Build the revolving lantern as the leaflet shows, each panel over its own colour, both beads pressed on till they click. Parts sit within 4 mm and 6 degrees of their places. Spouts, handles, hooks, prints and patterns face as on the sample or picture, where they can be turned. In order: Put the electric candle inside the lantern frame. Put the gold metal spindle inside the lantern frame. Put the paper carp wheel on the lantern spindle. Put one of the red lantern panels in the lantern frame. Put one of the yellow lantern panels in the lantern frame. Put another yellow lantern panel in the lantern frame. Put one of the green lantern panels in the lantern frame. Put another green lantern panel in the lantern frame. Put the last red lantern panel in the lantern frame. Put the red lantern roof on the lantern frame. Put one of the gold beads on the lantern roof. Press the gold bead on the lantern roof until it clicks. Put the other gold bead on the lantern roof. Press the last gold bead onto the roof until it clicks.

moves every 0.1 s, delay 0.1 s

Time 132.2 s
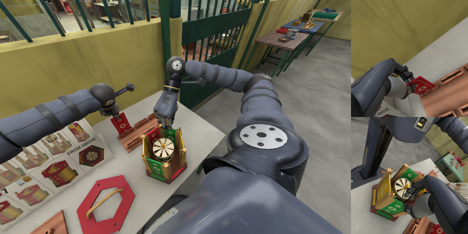C548 R499598329499600495463495407014t515532624i524561626m507561625r490540566l479539559e581564348 L432610351503600497568495427003t515462625i524444625m506446626r490460566l479461559e406552265

Li500504500
Lt500498499m500501499
Lt501492498i500500499m500504499
Lt501487496i499501498m500506498r500500497l500500498
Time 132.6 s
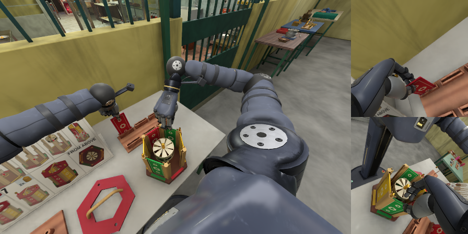C548 R499598329499600495463495407014t515532624i524561626m507561625r490540566l479539559e581564348 L432610351503600497568495427002t515464625i524447626m506445625r490460566l479461559e406552265

Lt501487496i499502498l501500497
Lt501490497i499504499r500500497
Lr500500497l501499497
Lr500500497
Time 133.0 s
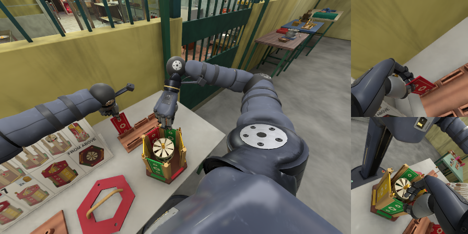C548 R499598329499600495463495407014t515532624i524561626m507561625r490540566l479539559e581564348 L432610351503600497568495427000t515461624i524445625m507446625r490460563l479461557e406552265

Ll500500498
Lr500500497l500500498
R500498500 L500499500
R500491500 L500493500r500499497l500499498
R500482500 L500484499
